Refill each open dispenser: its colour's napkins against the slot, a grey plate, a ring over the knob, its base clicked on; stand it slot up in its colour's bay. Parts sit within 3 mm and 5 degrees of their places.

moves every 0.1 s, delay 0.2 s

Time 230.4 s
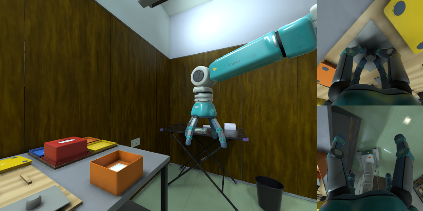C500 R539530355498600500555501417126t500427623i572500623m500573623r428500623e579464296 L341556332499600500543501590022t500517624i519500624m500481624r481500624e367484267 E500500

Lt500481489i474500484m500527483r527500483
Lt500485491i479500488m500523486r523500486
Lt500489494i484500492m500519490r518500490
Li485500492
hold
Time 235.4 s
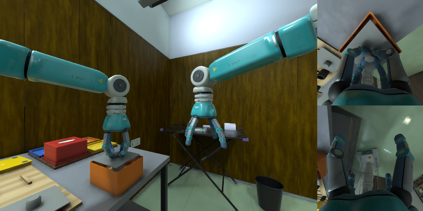C500 R538530355498600500555501417126t500427623i572500623m500573623r428500623e579464296 L466541348501600500548500588018t500515622i515500622m500483622r484500622e416476297 E500500

L499513499i485499492m497519489r519499489
L499513499i485499492m497519489r519499489
L500512499i485499492m497519489r519499489
L500508499i485499492m497519489r519499489
L500504499i485499492m497519489r519499489
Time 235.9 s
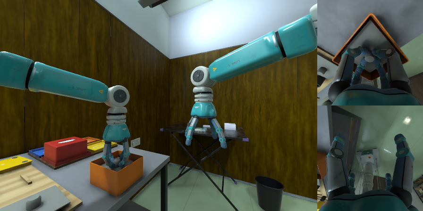C500 R539530355498600500555501417126t500427623i572500623m500573623r428500623e579464296 L466550349501600500548499588018t500515622i515500622m500483622r484500622e416481298 E500500

Li485499492m497519489r519499489
Li485499492m497519489r519499489
Li485499493m497519490r519499490
Li485499493m497519490r519499490
Lt500491496i489499495m498515493r515499493
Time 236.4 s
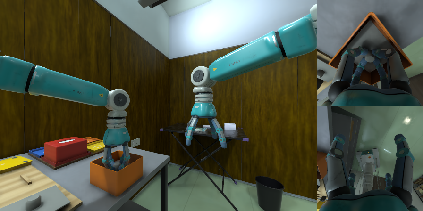C500 R539530355498600500555501417126t500427623i572500623m500573623r428500623e579464296 L466551349501600500548499588018t500515622i515500622m500483622r484500622e417482298 E500500

Lt500497499i496500499m499505498r505500498
Lt500501500i501500500m500499500r499500500
L500499499500500501500t500502500i502500500m500498500r498500500
Lt500503499i503500499m500497499r497500499
Lt500504500i504500500m500496500r496500500
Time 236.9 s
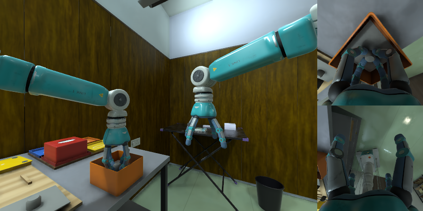C500 R539530355498600500555501417126t500427623i572500623m500573623r428500623e579464296 L466551349501600500548499588022t500517623i517500623m500482623r482500623e417482298 E500500

L499498499t500506500i506500500m500495500r495500500
L499495499t500505501i506500501
L500489499
L500478499t500502501
L500468498t500505500i505500500m500495500r495500500
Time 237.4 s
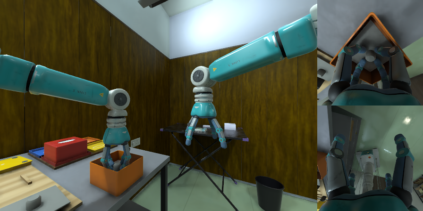C500 R539530355498600500555501417126t500427623i572500623m500573623r428500623e579464296 L466550349500600500548500588033t500523623i523500623m500477623r477500623e417481298 E500500

L499461497500499500500t500511500i511500500m500489500r489500500
L496460495500498500500
L490467487500496500500
L482478477500492500500
L475490469500489500500
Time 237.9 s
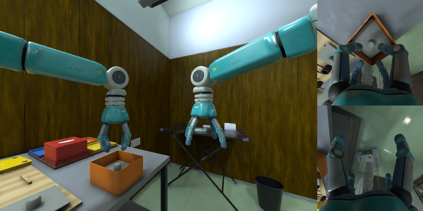C500 R538530355498600500555501417126t500427623i572500623m500573623r428500623e579464296 L465533347500600500546500589053t500533623i533500623m500467623r468500623e414473297 E500500

L471499463500487500500e458489481
L468505460499485500500e458491478
L468506460499485500500
L469507460499486500500
L469506460500486501500
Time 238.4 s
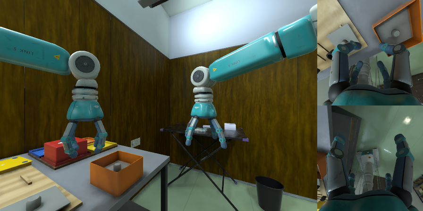C500 R539531355498600500555501417126t500427623i572500623m500573623r428500623e579465296 L448531327500600500521500598056t500535623i535500623m500465623r465500623e390465285 E500500

L469506460500486501500
L469507460499486500500
L469511460499486500500
L471515463500486500500
L477520471500489500500
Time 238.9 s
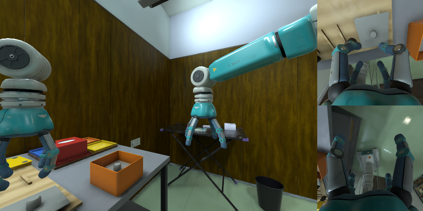C500 R539531355498600500555501417126t500427623i572500623m500573623r428500623e579464296 L433535307500600500497500600056t500535623i535500623m500465623r465500623e375464272 E500500

L484522479499493500500
L491516489499496500500
L497508496
L500503499
hold
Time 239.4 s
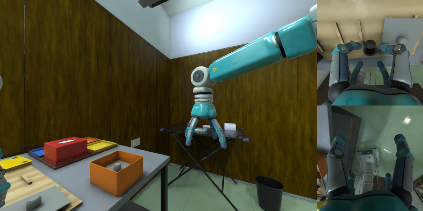C500 R539531355498600500555501417126t500427623i572500623m500573623r428500623e579465296 L423545296500600500482500598056t500535623i535500623m500465623r465500623e365467260 E500500

hold
hold
L500500499
L500503499
L500507499e503501504
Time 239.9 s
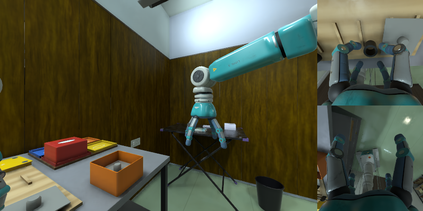C500 R539531355498600500555501417126t500427623i572500623m500573623r428500623e579464296 L423546296500600500482500598056t500535623i535500623m500465623r465500623e365468260 E500500

L501511500501500500500
L501511500
L500510499
L499507499
L500503499
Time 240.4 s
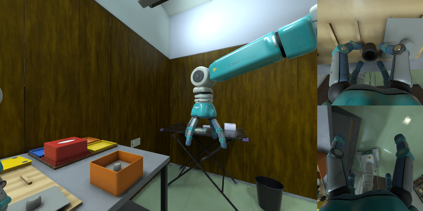C500 R539531355498600500555501417126t500427623i572500623m500573623r428500623e579464296 L424551296500600500482499598056t500535623i535500623m500465623r465500623e366469262 E500500

L500500499
hold
hold
Lt500496500i496500500m500503500r503500500
Lt500488500i488500500m500511500r511500500
